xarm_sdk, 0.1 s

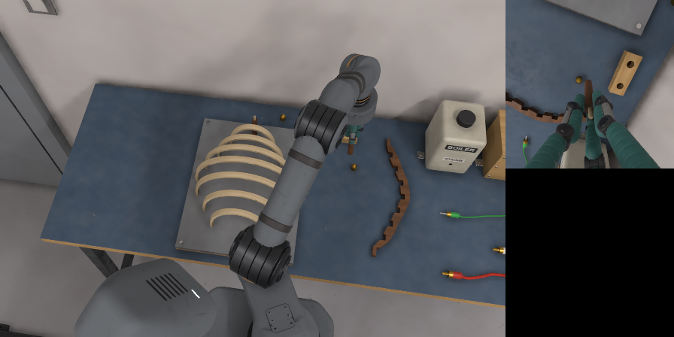R 656 -125 149, 6 -10 -99, 49 87 -6, 15. Base. Camera -141 31 1400, 46 7 -88, 15 -99 0
arm.set_servo_cartesian([656.4, -124.6, 148.6, -176.5, 5.6, 150.8])
arm.set_gripper_position(97)
base.move(0.0, 0.0, 0.0)

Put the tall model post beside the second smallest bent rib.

arm.set_servo_cartesian([601.4, -113.2, 149.9, -173.8, 3.9, 144.3])
arm.set_gripper_position(0)
base.move(-0.1, -0.1, 0.0)
